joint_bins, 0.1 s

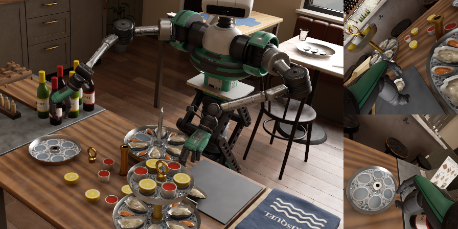R joints 91 44 -107 63 -117 52 -116, 658 -370 137, -1 0 -100, 87 -50 -1, 16, tips 15 31 124, 24 62 125, 7 62 125, -10 40 66, -21 39 60. L joints 98 56 -119 110 45 -49 75, 511 208 113, -1 -1 -100, -100 2 1, 64, tips 15 -7 124, 24 -86 125, 6 -86 125, -10 -40 66, -21 -39 60. Torso joints 321. Base. Camera 1738 945 1061, -73 -50 -46, -60 79 9

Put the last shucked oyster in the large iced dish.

128 128 128 128 128 128 128 43 128 128 128 128 128 128 128 128 128 128 128 128 128 128 128 125 129 128 116 132 138 118 171 128 128 128 128 128 128 128 128 128 128 128 128 128 128 128 128 128 128 128
